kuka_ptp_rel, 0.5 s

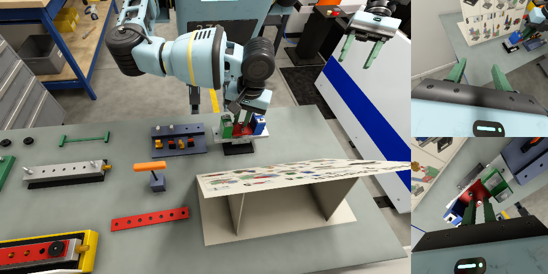R joints 109 11 -82 85 -94 97 101, 500 -2 106, 0 0 -100, -46 -89 0, 17. L joints 79 106 -47 137 -76 40 0, 408 338 230, 63 -44 -64, -57 -82 0, 58. Torso joints 441. Base. Camera 858 -165 566, -56 9 -82, 12 99 2

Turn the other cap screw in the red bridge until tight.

R: PTP_REL {A1 0.75, A2 0.00, A3 -0.08, A4 0.09, A5 0.61, A6 0.07, A7 -24.49}
R: GRIP(16.5)
